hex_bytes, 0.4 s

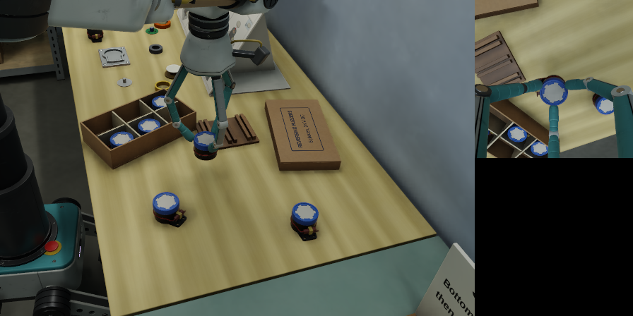R -22 537 669, 0 100 0, -57 0 -82, 38, tips 0 -26 198, 22 13 199, -22 13 198. Base. Camera 624, 4 66 75, 100 -6 0

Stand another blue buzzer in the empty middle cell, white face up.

5CD7827CE81880A0EEDD9800800800800800800800800800800800800
